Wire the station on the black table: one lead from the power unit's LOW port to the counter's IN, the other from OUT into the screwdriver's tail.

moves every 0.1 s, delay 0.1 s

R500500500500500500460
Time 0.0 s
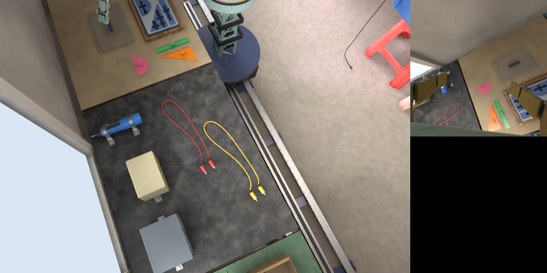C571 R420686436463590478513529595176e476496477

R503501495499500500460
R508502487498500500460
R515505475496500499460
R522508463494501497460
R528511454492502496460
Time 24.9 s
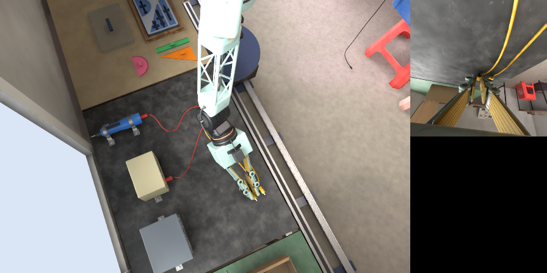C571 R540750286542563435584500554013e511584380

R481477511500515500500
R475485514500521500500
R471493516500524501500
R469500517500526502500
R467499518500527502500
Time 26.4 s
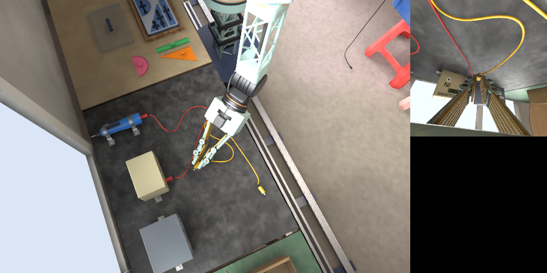C571 R490742315446565446570498428013e536572382

R464505516501527502500
R463506509501522501500
R468505501501513501500
R477504496500505501500
R489502496
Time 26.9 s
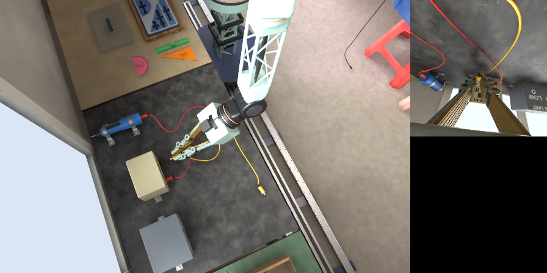C571 R472745320430565470539500408013e532578380

R496501498
hold
hold
R494499497
R488499494
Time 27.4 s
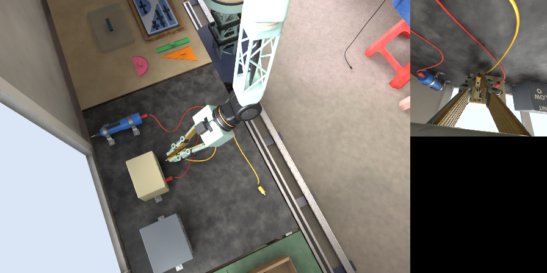C571 R470745319429564470539500408013e530578380

R485500493
R487500494
R490499495
R492500496
R493500497
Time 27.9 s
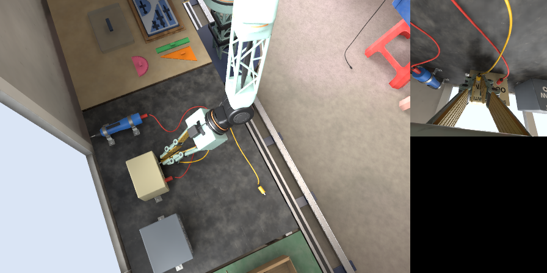C571 R464745316429564470539500408013e526579380

R492500496
R491500495
R490500495
hold
hold
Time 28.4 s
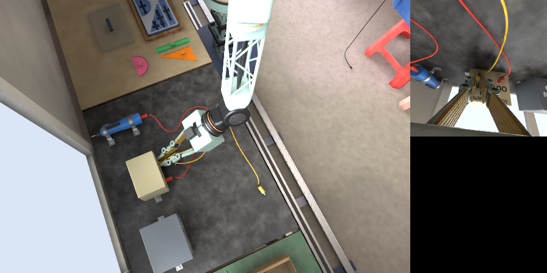C571 R461745315430565470539500408013e523578380

hold
R496500498
R499500499
R500500500
R502500501
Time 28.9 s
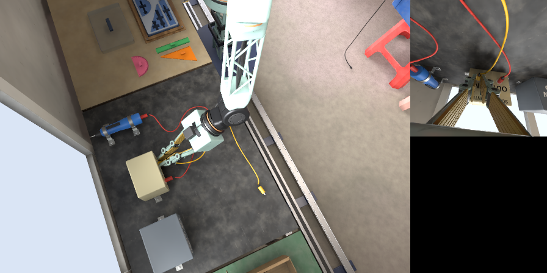C571 R461745315430564470539499408013e524579380

hold
hold
R501500501500500500513
hold
hold
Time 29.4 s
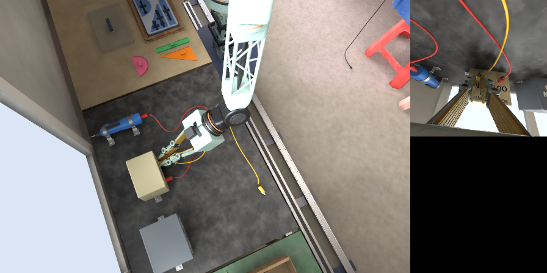C571 R462745316429564469539499408017e524579380

hold
hold
hold
R506494503
R515487506
R527480507500497500500
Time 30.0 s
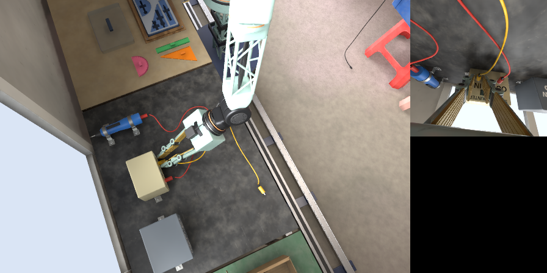C571 R463744316429564470539500408026e525578380

R535480505501492500500
R539487499501484501500
R540494492500478501500
R540501488500474500500
R540502487500473499500
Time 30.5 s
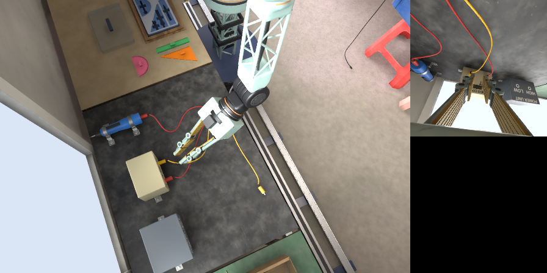C571 R483736316439563452562500421026e535568384

R540503487500472499500
R541504486500471499500
R542505486500470498500
R542506486499469498500
R543506486499468498500
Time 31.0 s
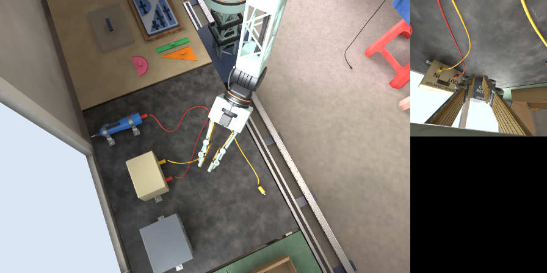C571 R505738308468563429592502460026e531568384

R544506487500468497500
R543506487500468497500
R542506486500468497500
R541507486499469497500
R539507488499470497500
